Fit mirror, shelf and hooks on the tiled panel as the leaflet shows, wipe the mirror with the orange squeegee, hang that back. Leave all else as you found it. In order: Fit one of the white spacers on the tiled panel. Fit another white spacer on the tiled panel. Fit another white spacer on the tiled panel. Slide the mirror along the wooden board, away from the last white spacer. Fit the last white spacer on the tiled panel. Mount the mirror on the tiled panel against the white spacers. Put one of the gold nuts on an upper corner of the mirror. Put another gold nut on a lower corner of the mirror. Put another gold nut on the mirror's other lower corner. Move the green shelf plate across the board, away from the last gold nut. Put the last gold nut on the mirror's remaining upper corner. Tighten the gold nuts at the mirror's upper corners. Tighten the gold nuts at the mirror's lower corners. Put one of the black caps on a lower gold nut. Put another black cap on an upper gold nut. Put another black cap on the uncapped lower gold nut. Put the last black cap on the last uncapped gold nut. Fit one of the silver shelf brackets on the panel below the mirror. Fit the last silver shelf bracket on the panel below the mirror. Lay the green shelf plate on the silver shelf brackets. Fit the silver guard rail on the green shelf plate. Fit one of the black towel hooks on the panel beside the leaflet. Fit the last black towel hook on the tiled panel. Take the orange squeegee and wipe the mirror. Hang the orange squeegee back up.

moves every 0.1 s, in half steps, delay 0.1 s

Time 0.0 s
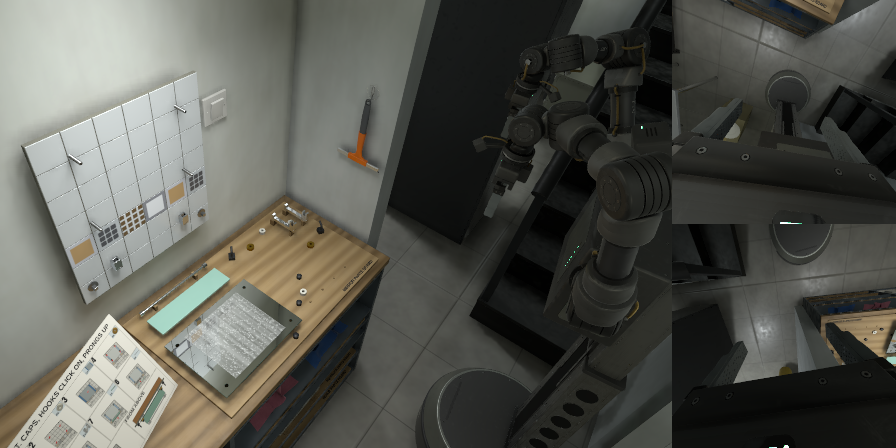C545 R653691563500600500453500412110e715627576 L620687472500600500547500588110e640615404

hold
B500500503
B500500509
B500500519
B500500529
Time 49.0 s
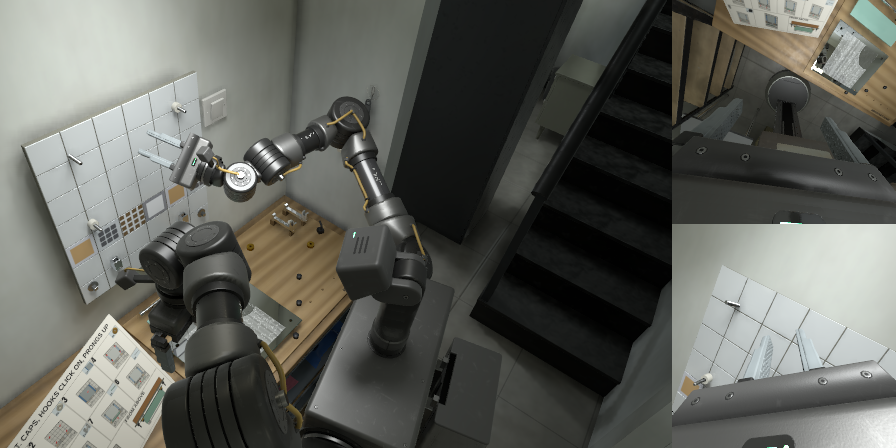C545 R416662464405477520531436570034e525665505 L460687362500600500535500594110e489615297

R500538500e500538500 L500538500e500538500
R500546502e500544500 L500544500e500544500
R500542502e500542500 L500540500e502542500
R500526500e500530500 L500528500e502530500
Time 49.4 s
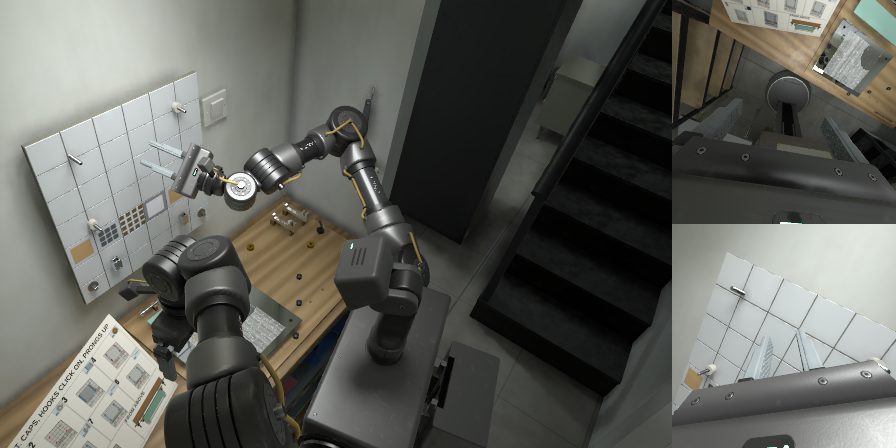C545 R416670464405477520531436570034e525671505 L460695362500600500535500594110e489621297

hold
hold
hold
hold
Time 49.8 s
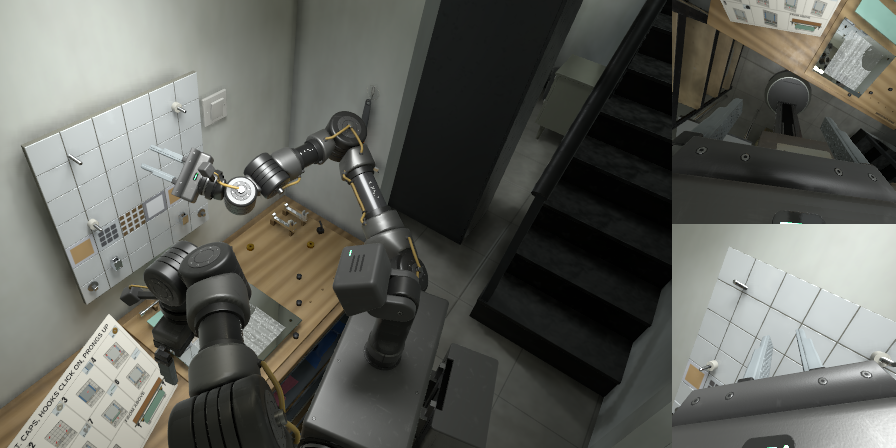C545 R416672464405477520531436570034e525675505 L460697362500600500535500594110e489625297

hold
hold
hold
hold
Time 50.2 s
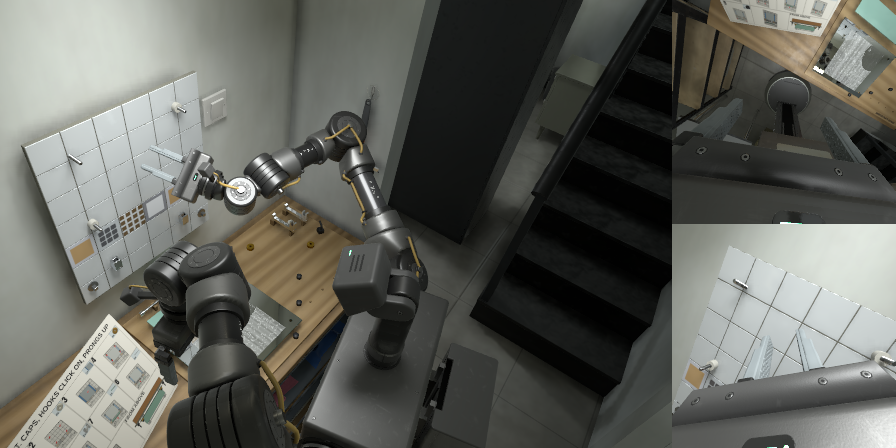C545 R416672464405477520531436570034e525675505 L460697362500600500535500594110e489625297

hold
hold
hold
hold
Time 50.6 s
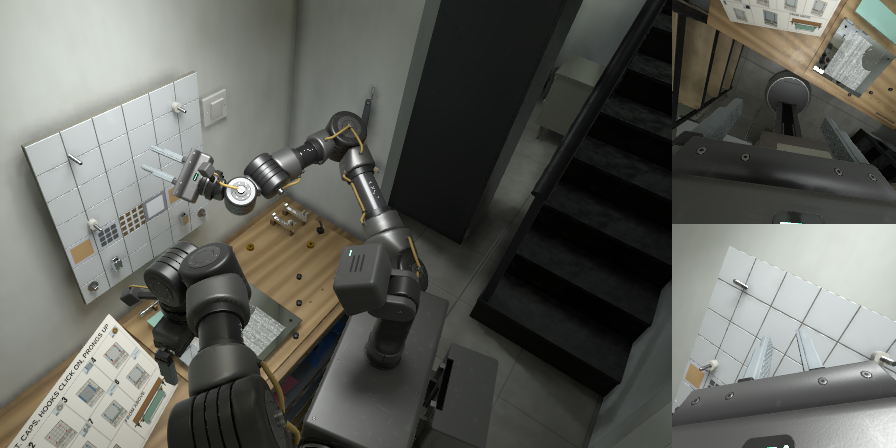C545 R416672464405477520531436570034e525675505 L460697362500600500535500594110e489625297

hold
hold
R519518511501502492500
R539538524500502482500
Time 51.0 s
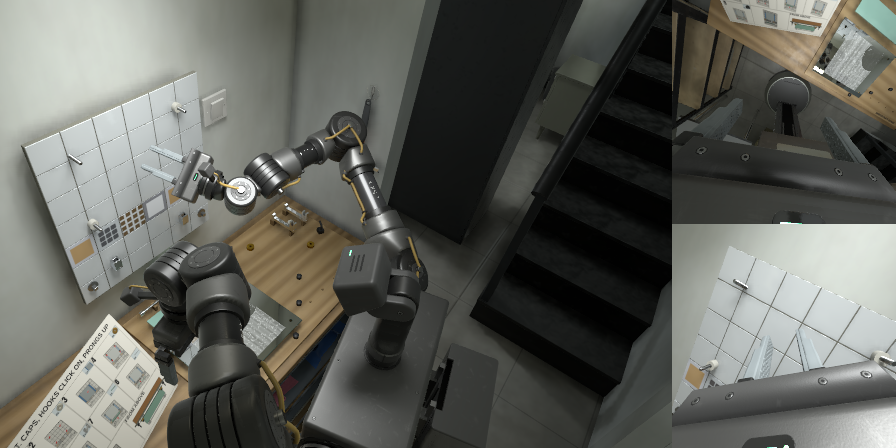C545 R417673464405477520530436570034e525675505 L460697362500600500535500594110e489625297

R559556538502502472500e554484516
R572568550503504466504
R575578557503506462500
R574582561501506460500
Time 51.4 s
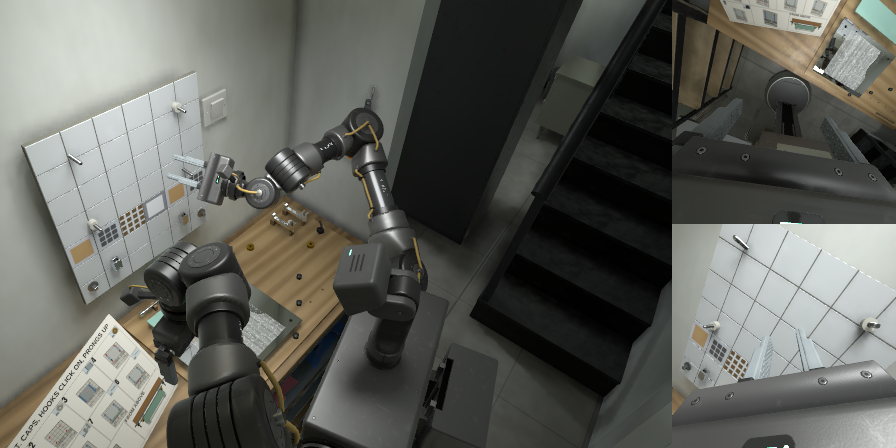C545 R429685472403496522519430569035e535673509 L460697362500600500535500594110e489625297

R570584560501504460497
R568584562501502460500
R566586562503502460500e570526522
R564586561503502462500e566528519
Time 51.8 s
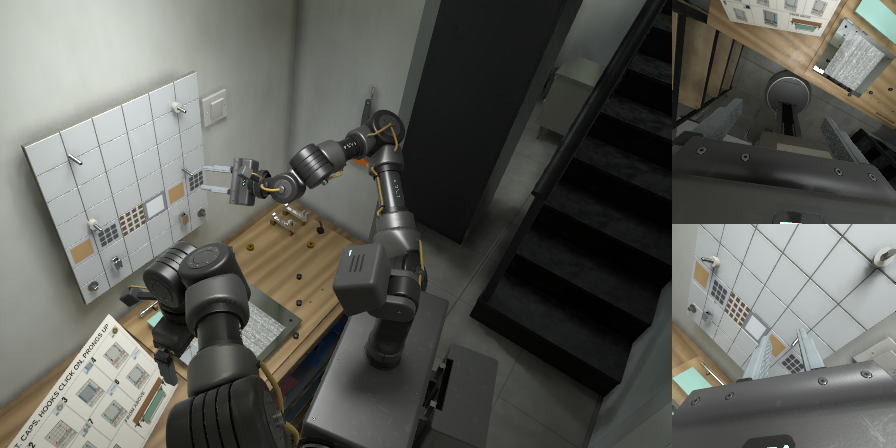C545 R443702484405522524500426567035e550676514 L460697362500600500535500594110e489625297

R562584561501500462500
R560584563501500462500
R556586564501500464500
R554588564501498464500
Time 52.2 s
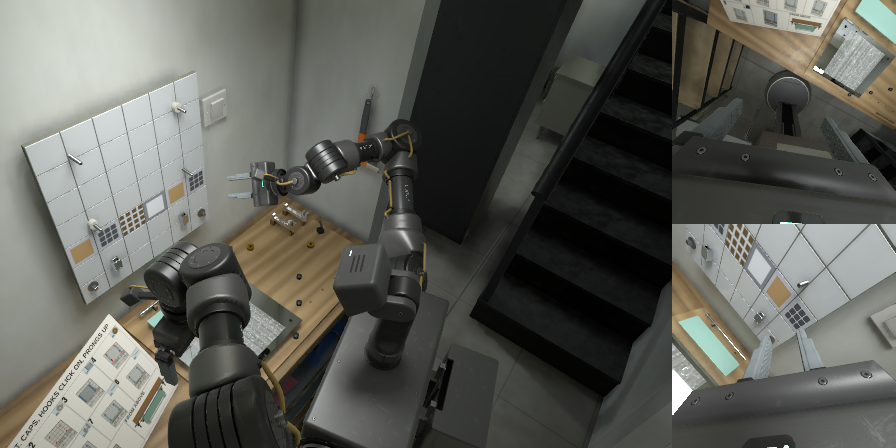C545 R456719497414545525481428566035e563684518 L460697362500600500535500594110e489625297

R554588566501498464504
R551588568501498464500
R549588567499498464500
R547586567499496464497e518522502
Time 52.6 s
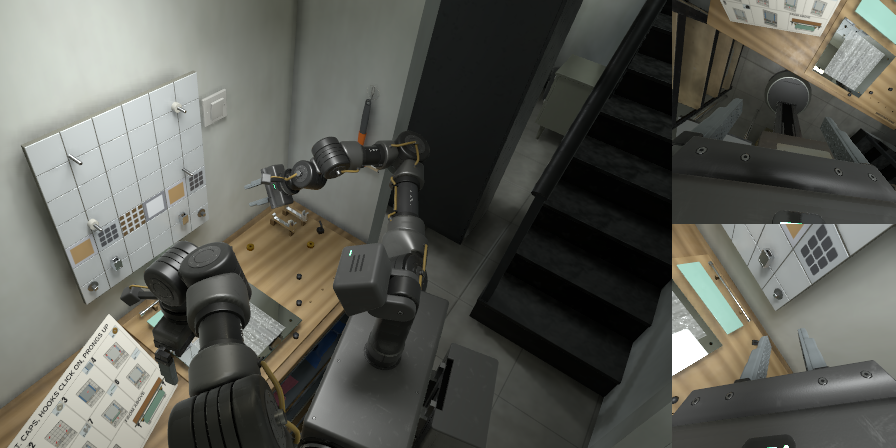C545 R467738511428565523462435565039e571694520 L460697362500600500535500594110e489625297

R545586569499496466500
R543588570501496466500
R541588570499496466500
R539588570499496466500
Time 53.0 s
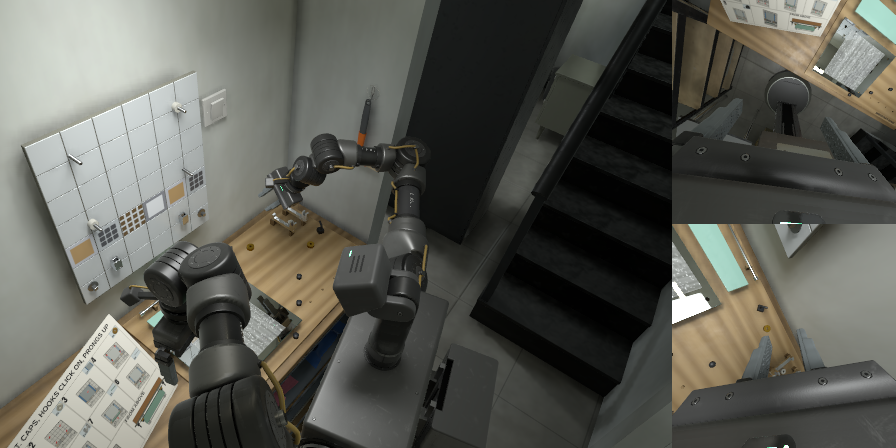C545 R476755525445581521445447564036e574699521 L460697362500600500535500594110e489625297

R537588572499494466500
R535586571498494467500e465518505
R533586571496496469500
R533586571496496469500
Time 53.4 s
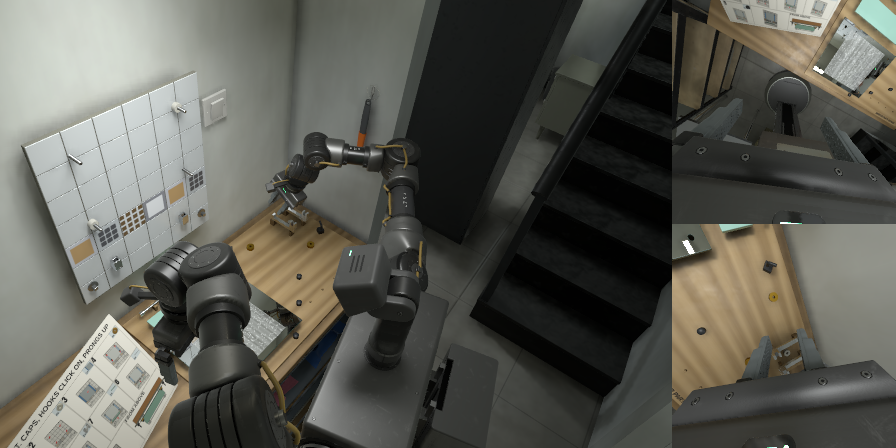C545 R484774540465592517432463563036e569701522 L460697362500600500535500594110e489625297

R528584573496494469500
R526586574496494469500
R524586574496494469500
R522582572496494471500
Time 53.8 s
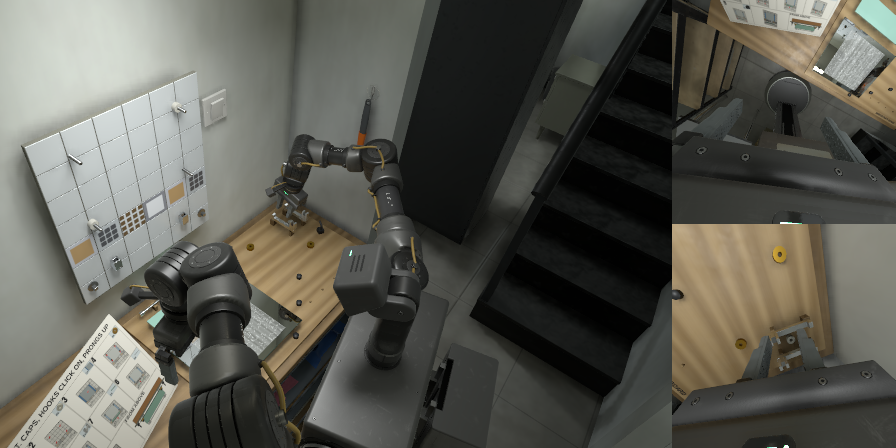C545 R490792555486598512423481561036e555704522 L460697362500600500535500594110e489625297

R519574565498496473500
R514562556497496479500
R508544542498496486500
R504528527499498490500
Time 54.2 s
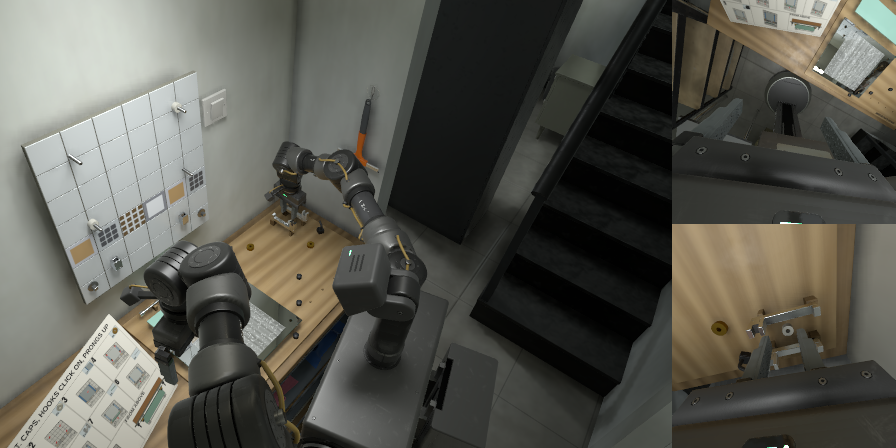C545 R494806567502600508419497558036e532713518 L460697362500600500535500594110e489625297

R502514514
hold
hold
hold
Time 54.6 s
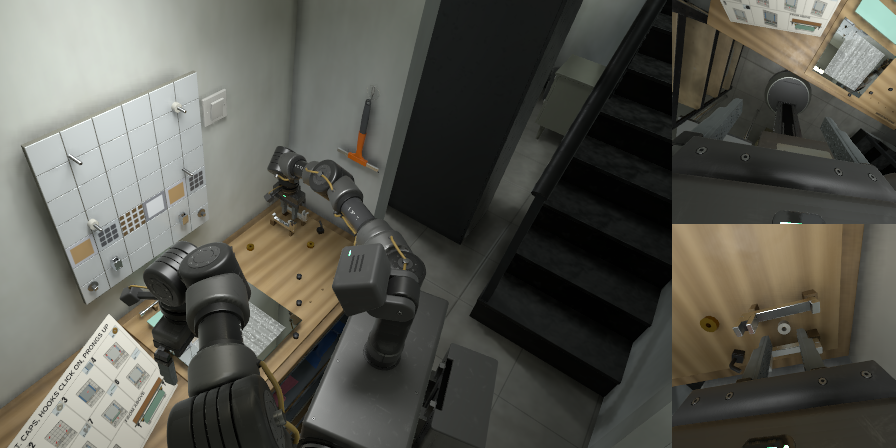C545 R494809570506600508419500558036e523719514 L460697362500600500535500594110e489625297

R500500500
R500500500500500498500
hold
hold
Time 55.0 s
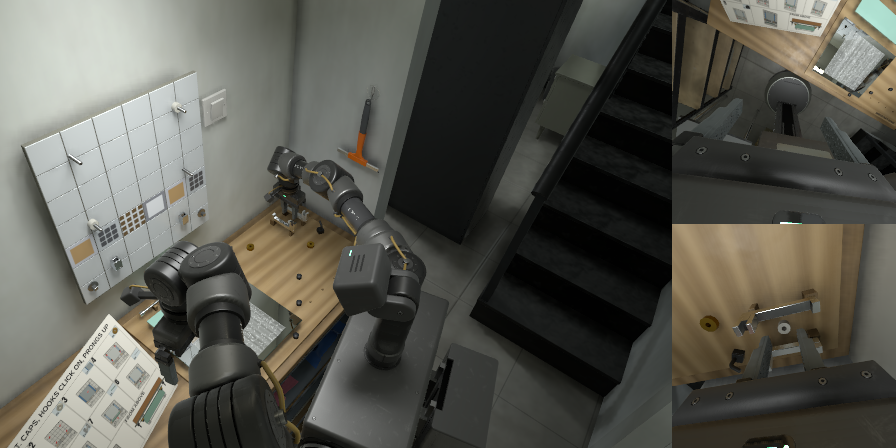C545 R494809570506599508419500558036e523719514 L460697362500600500535500594110e489625297

hold
hold
hold
hold
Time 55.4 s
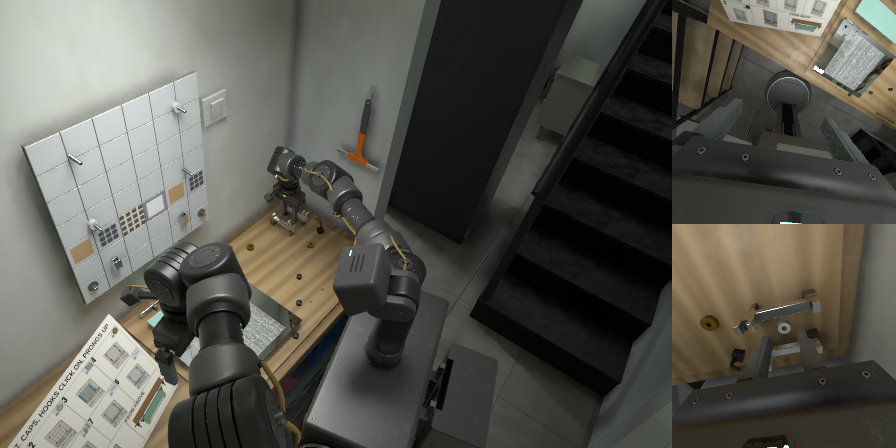C545 R494809570506599508419500558036e523719514 L460697362500600500535500594110e489625297

hold
hold
hold
hold
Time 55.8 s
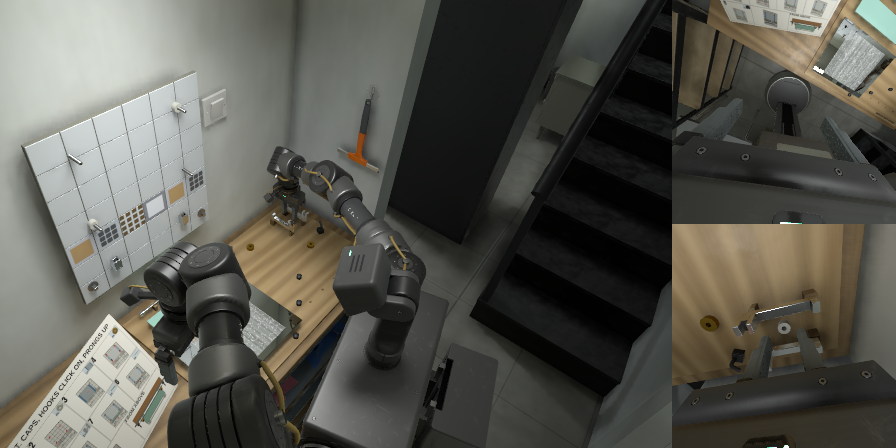C545 R494809570506599508419500558036e523719514 L460697362500600500535500594110e489625297

hold
hold
hold
hold
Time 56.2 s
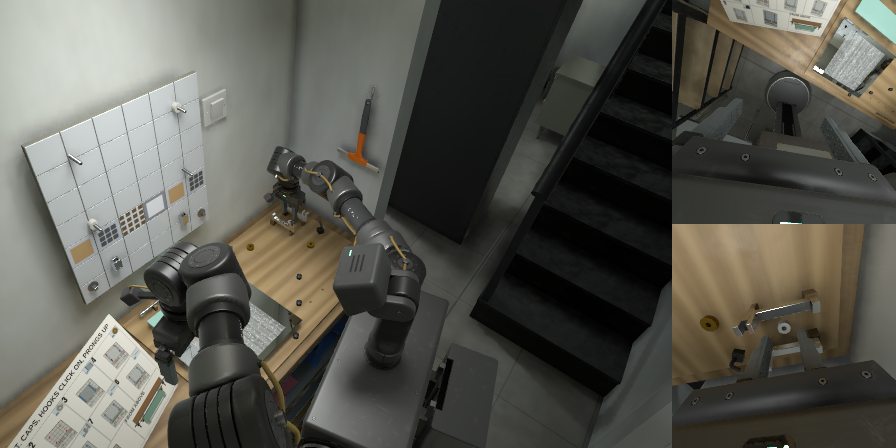C545 R494809570506599508419500558036e523719514 L460697362500600500535500594110e489625297

R500524500
R502548502
R504562503500498500500
R502556502
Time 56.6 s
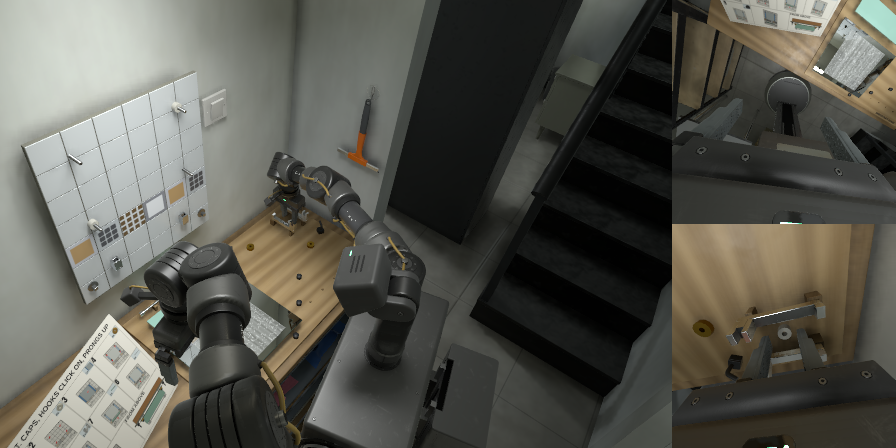C545 R494815570507599508419501558036e521723513 L460697362500600500535500594110e489625297

R502536500
hold
hold
R500498500500500500475
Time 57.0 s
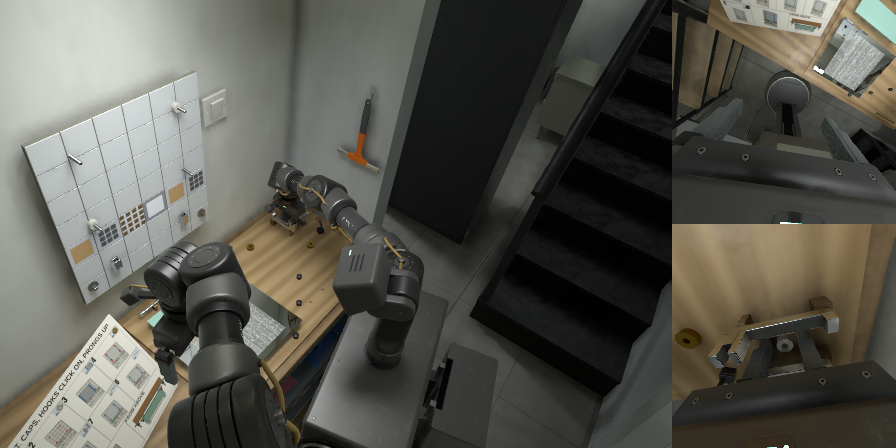C545 R495821571506599508418500557036e520730511 L460697362500600500535500594110e489625297

hold
hold
hold
hold
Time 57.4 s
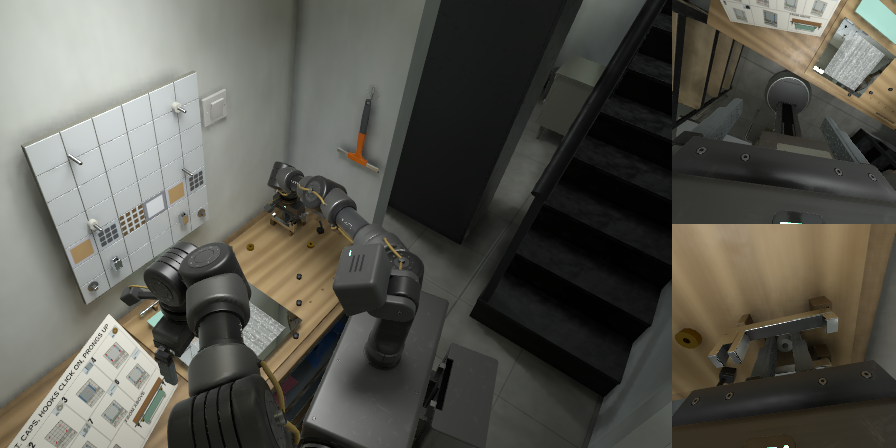C545 R495821571506599508418500557021e519730511 L460697362500600500535500594110e489625297

hold
hold
hold
hold
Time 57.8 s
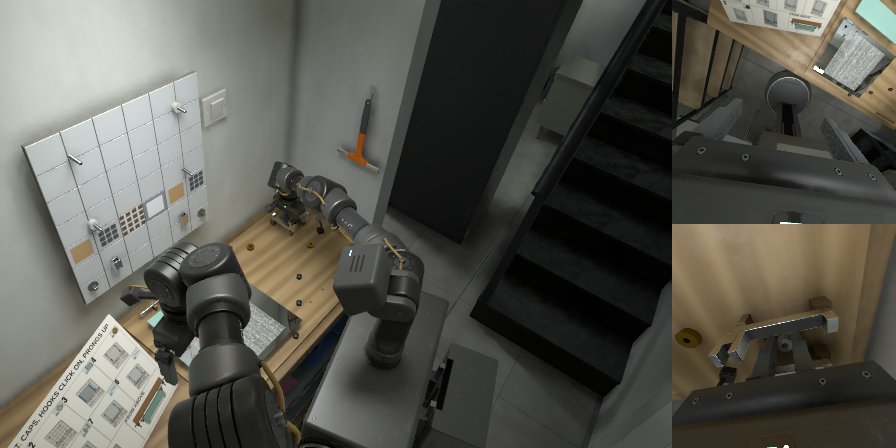C545 R495821571506599508418500557021e519730511 L460697362500600500535500594110e489625297

hold
R498472498
R497442495
R493414489
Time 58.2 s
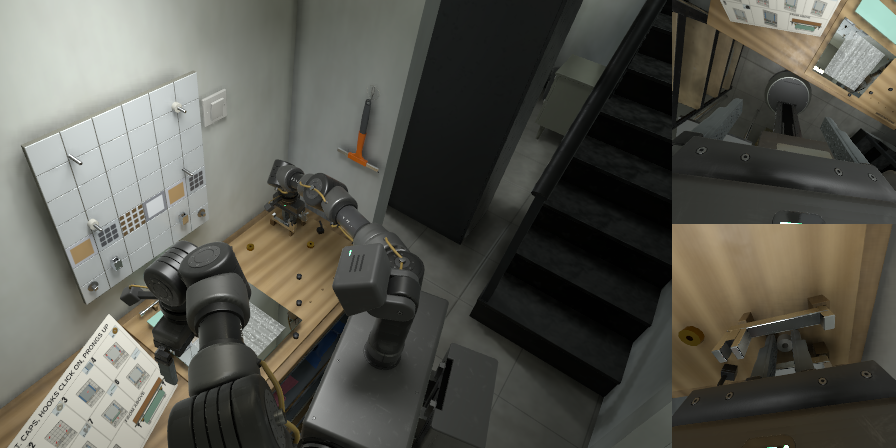C545 R494818571506599509418500557021e520729511 L460697362500600500535500594110e489625297

R491404479502502500500
R484412470505512509500
R475428464510520517500
R469440459513526524500
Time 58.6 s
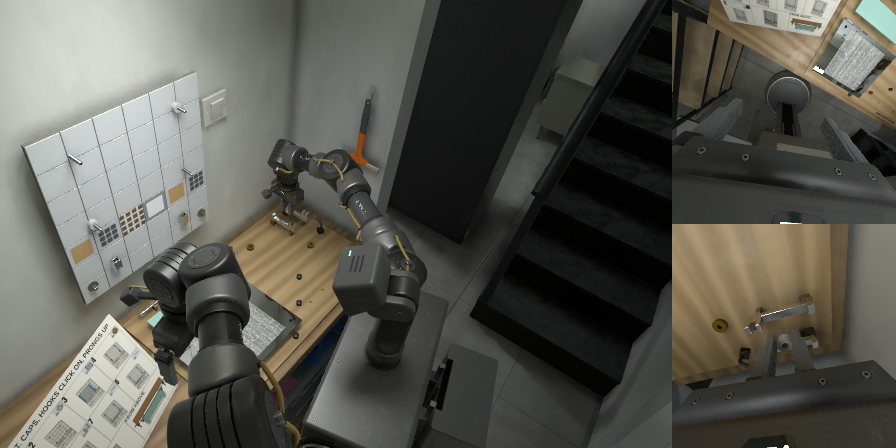C545 R492800566503599511421495562021e529712517 L460697362500600500535500594110e489625297

R466444455513526526500
R466444453512526528500
R464444451510526528500
R466446451508526527500
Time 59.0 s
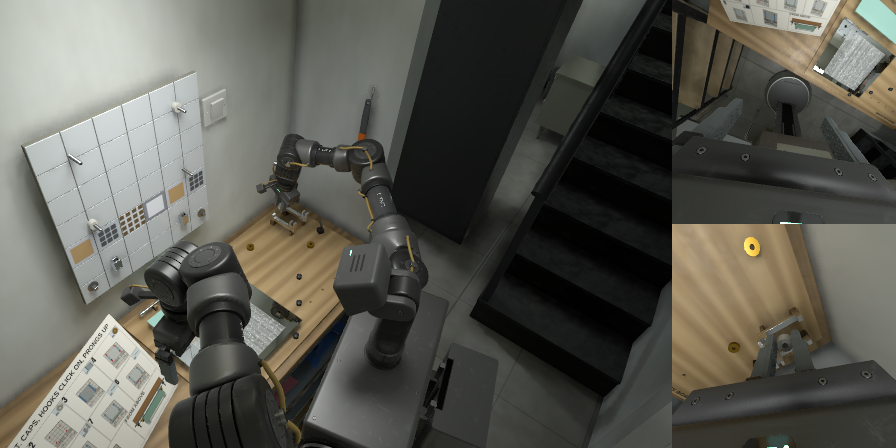C545 R485789557488597522437475573021e546704521 L460697362500600500535500594110e489625297

R466446451508524529500
R466446453506524529500
R466444453506524529500
R466444453504524531500e516488500
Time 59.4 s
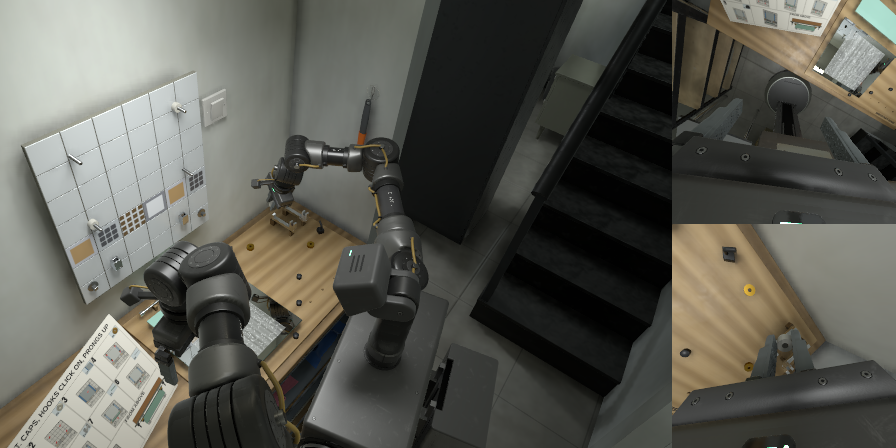C545 R478777547473591531457460581021e555703522 L460697362500600500535500594110e489625297

R466444451504522531500e512488500
R466444451504522533500e506488499
R466444451504522533500e502490498
R466444451502520533500e496486497
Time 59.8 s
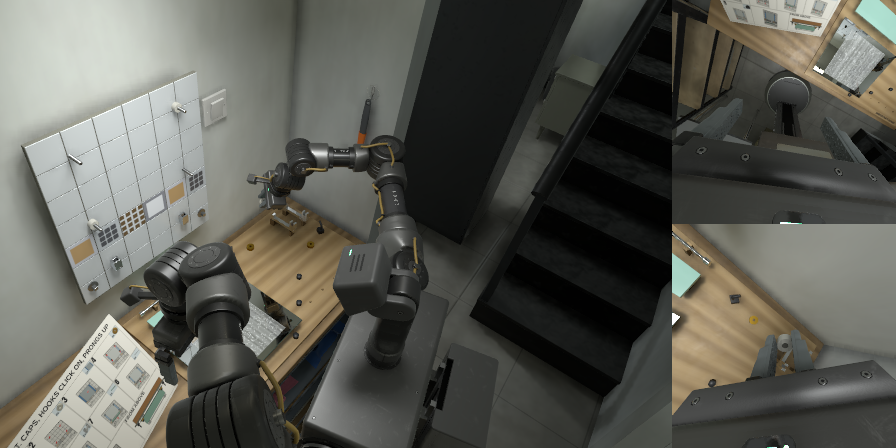C545 R471766538459582539481450585021e558700522 L460697362500600500535500594110e489624297

R466444451500518532500e490484497
R466442453499518534500e486482496
R466442453499518534500e477478493
R466442451497518536500
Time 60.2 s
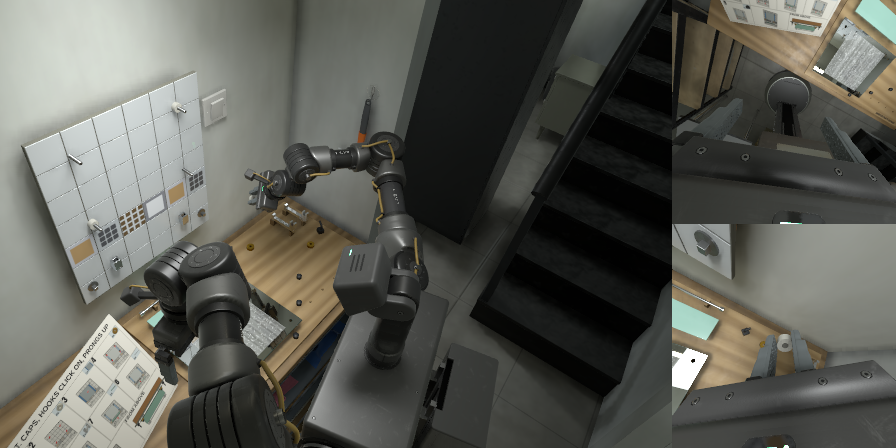C545 R464754528446571546505448586021e556697521 L460697362500600500535500594110e489625297

R469442449497516536500
R468440451497516536500
R466440451497514536500e454450480
R467442449495512536500e451438473
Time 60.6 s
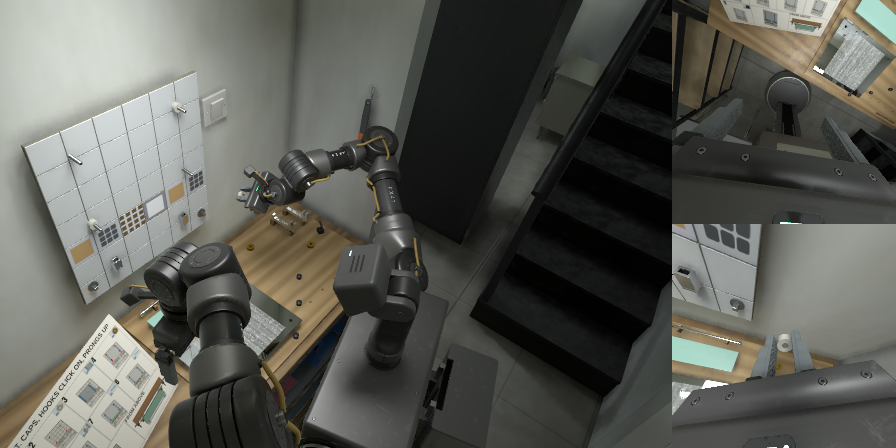C545 R457742518436556552528455585021e550692519 L460697362500600500535500594110e489625297

R469442449495512536500e448426465
R469442449493512537500e443422456
R469438449493510537500e439420445
R468440451493508537500e437416433
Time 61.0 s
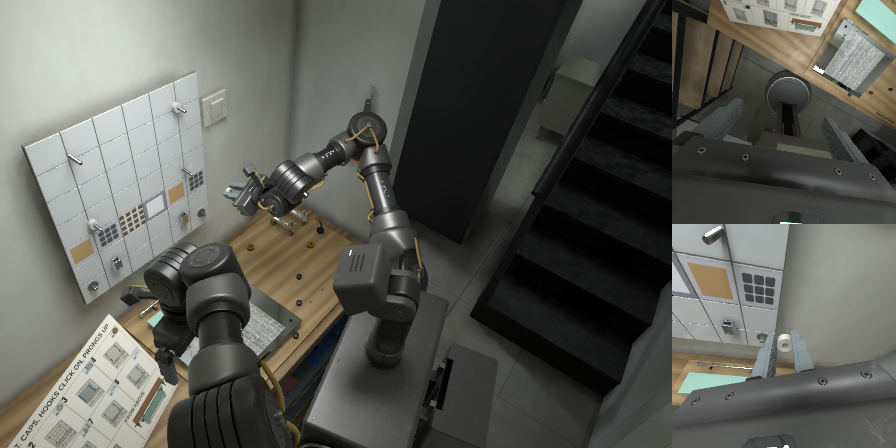C545 R451730507427541555545468583021e539678512 L460697362500600500535500594110e489625297

R469440449493508537500e429408416
R471440450491506537500e428402391
R471440450491504537500e428406375
R474446456493504533500e434422376
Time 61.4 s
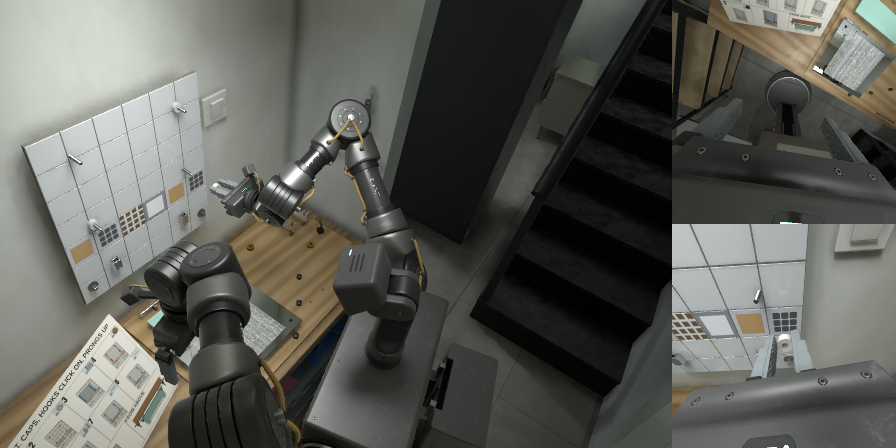C545 R444718497421524556555485583021e526660496 L460697362500600500535500594110e489625297

R479456463494502527500e443442385
R487470478495502520500e461464416
R491482489496502512500e475480446
hold
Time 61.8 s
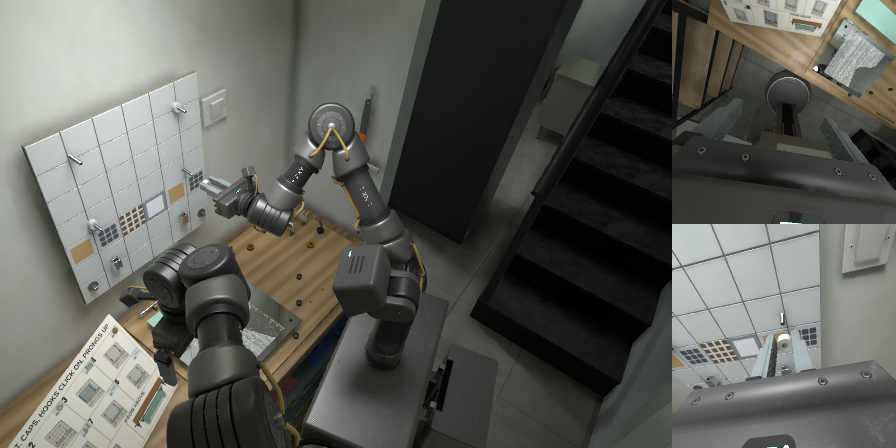C545 R440710490419512557557498582021e515647474 L460697361500600500535500594110e489625297

R500498500
hold
hold
hold
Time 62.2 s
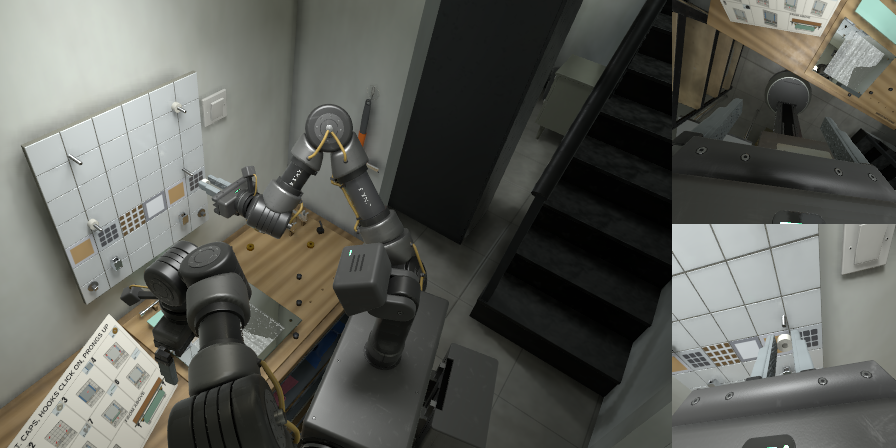C545 R440709490419511557558499582021e513646471 L460697362500600500535500594110e489625297

hold
hold
hold
hold
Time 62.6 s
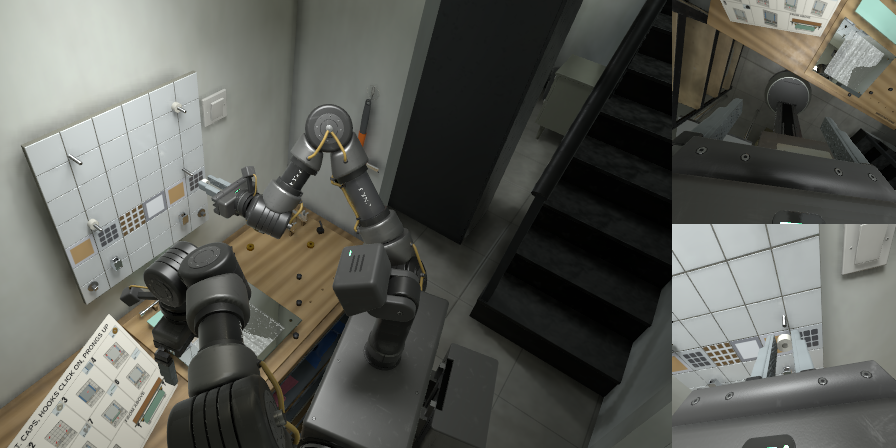C545 R440709490419511557558499582021e513646471 L460697362500600500535500594110e489625297

R489500509500500502500
R475498517
R473500522
R475500521498500502500
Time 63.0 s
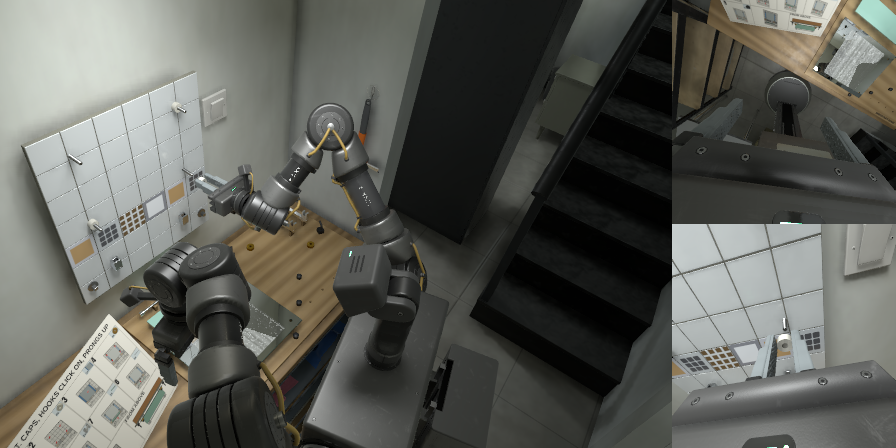C545 R437709492419510558558500582021e514648474 L460697361500600500535500594110e489625297

R482500516
R484498510e512520534
R489498505e508522531
R491500505e506520527
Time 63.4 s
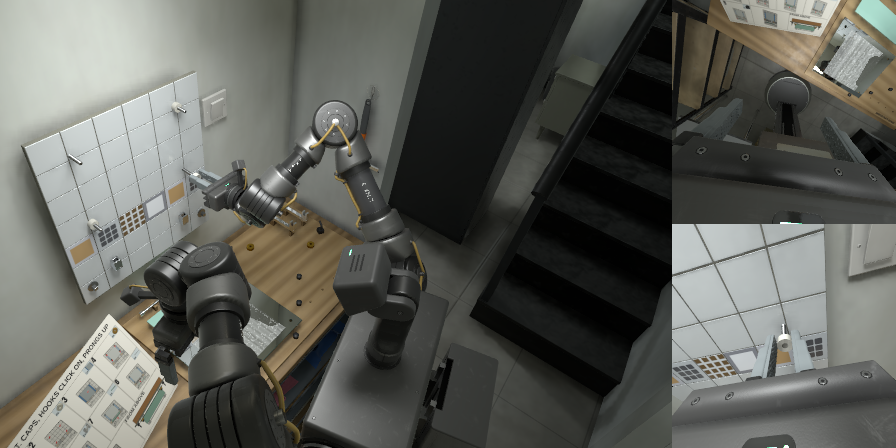C545 R433709495419510558558501581021e517652482 L460697362500600500535500594110e489625297

R493502505e503514519
R493500505e504510515
R493498505e504512515
R493500505e505516519
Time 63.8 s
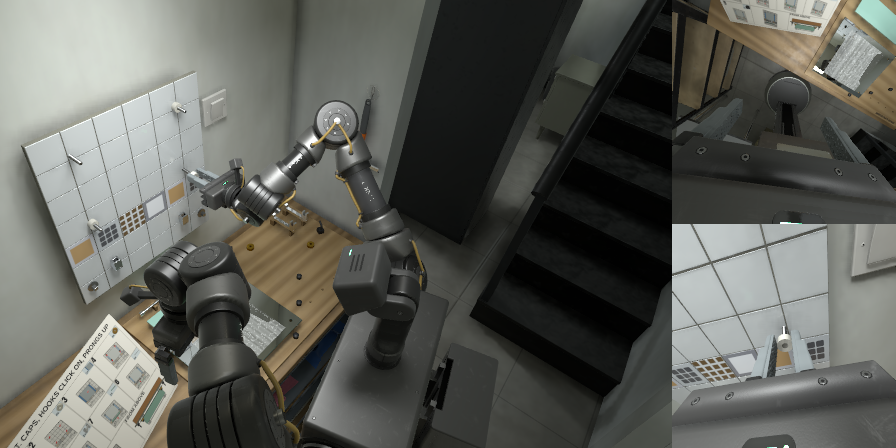C545 R432709497419510557558501582021e518655486 L460697362500600500535500594110e489625297

R495500503e504512515
hold
hold
hold
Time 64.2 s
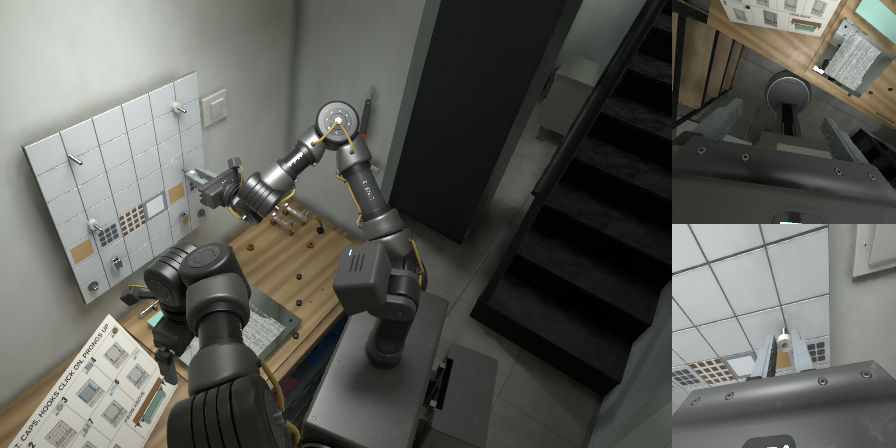C545 R431709497419510557558501582021e519657489 L460697362500600500535500594110e489625297

hold
hold
R480500511e506524527
R464500525e514546548
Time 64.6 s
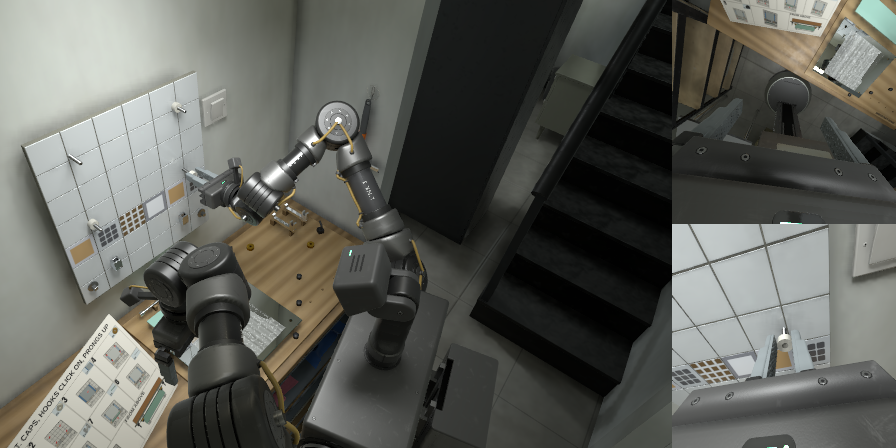C545 R431709497419510557558501582021e519657489 L460697362500600500535500594110e489625297

R466500526e516546549
R477500517e512534532
Re507524521
R498500502500500500515
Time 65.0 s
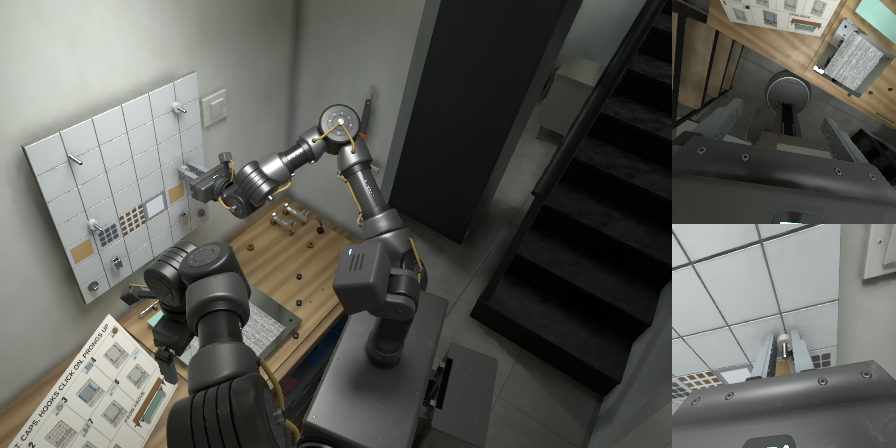C545 R425709502419511557558501582021e521665497 L460697362500600500535500594110e489625297

R498500502500500500513
hold
hold
hold
